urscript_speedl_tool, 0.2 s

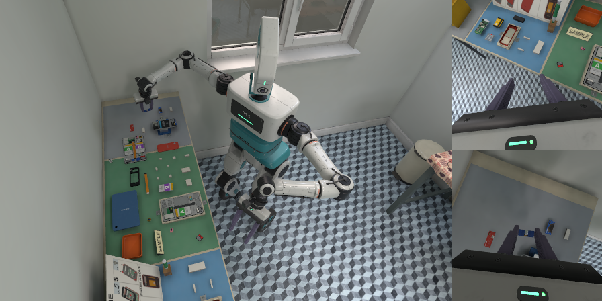R -430 1219 1322, -16 94 31, 89 0 46, 43. L 111 1140 488, -33 87 -38, -75 0 66, 70. Base. Camera 2122, 4 77 63, 100 -5 0

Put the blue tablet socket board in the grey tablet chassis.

speedl(in_tool([-0.171, -0.011, -0.084, 0.47, 0.00, -1.20]), a=5) # right
rq_move(175) # right
speedl(in_tool([0.000, 0.000, 0.000, 0.00, 0.00, 0.00]), a=5) # left
rq_move(116) # left
set_base([0.000, 0.000, 0.00])
